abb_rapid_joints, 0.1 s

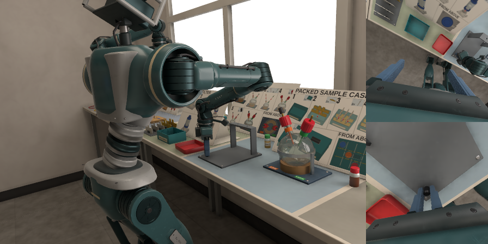R joints 84 12 -113 100 -100 67 -48, 365 2 27, -1 1 -100, -66 -76 0, 15. L joints 134 59 -104 114 120 -103 59, 359 258 379, 0 0 -100, 7 -100 0, 110. Torso joints 417. Base. Camera -470 -842 448, 63 74 -23, 75 -66 -9
T_ROB_R: MoveAbsJ [84.4,12.1,-113.1,100.3,-99.7,66.7,-47.9], vmax, fine, tool0;
T_ROB_R: g_MoveTo 14.9;
T_ROB_L: MoveAbsJ [134.0,59.3,-104.1,113.8,119.8,-103.2,59.4], vmax, fine, tool0;
T_ROB_L: g_MoveTo 110.0;
Set_torso [416.8];
Set_base [0.0,0.0,0.0];

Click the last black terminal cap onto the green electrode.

T_ROB_R: MoveAbsJ [85.2,12.4,-112.5,101.1,-99.0,67.3,-47.8], vmax, fine, tool0;
T_ROB_R: g_MoveTo 0.0;
Set_base [-0.1,-0.1,0.0];
